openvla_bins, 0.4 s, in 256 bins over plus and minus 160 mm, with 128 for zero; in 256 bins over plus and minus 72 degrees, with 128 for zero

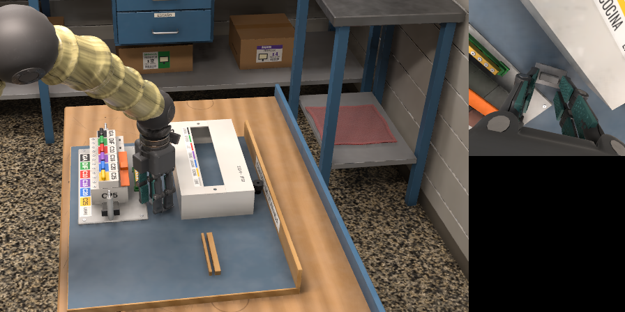R -177 95 1659, -4 84 55, 67 43 -61, 38. Camera 1050, 4 -83 -55

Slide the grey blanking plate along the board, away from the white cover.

128 126 127 128 128 128 48
